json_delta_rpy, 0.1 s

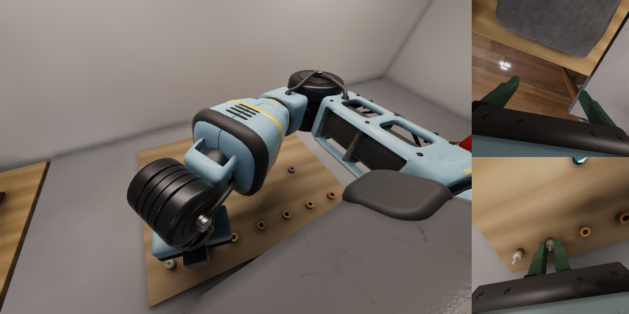R 314 -25 36, -1 1 -100, -27 -96 0, 14. L 352 507 181, 0 0 -100, 0 -100 0, 110. Base. Head -30 50. Camera 207 -38 419, 56 -32 -77, -50 -87 0

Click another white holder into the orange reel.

{"right": {"position": {"x": 1.2, "y": -1.9, "z": 12.0}, "rotation": {"roll": 0.1, "pitch": -0.1, "yaw": -0.5}, "grip": 0.00}}
